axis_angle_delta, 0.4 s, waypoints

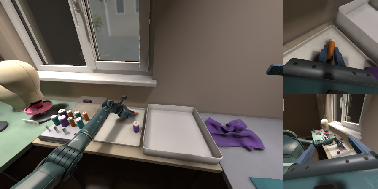R 235 -274 430, 58 81 -7, 81 -57 17, 110. L 659 -5 20, 32 -70 -64, -91 -41 0, 21. Base. Camera 119 -9 492, 86 -9 -50, -10 -99 0

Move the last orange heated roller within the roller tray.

left position: -1.0 0.4 0.7; rotation: 0.55 0.70 0.46 0.1; gripper: 0.0
base: 0.0 0.0 0.0
